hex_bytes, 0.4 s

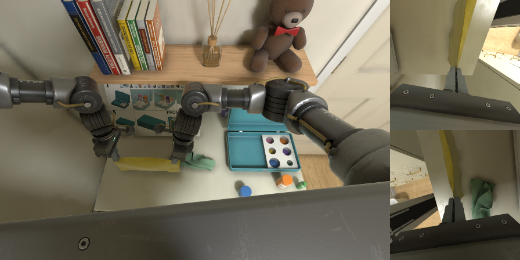R -78 664 249, -27 94 -23, 1 24 97, 2. L -302 664 258, -2 97 -26, -4 -26 -97, 2. Base. Head -6 60. Camera 1619, 0 87 50, 100 0 0

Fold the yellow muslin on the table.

425771714800800800FFFBFA866820800800800FFF800800800800800
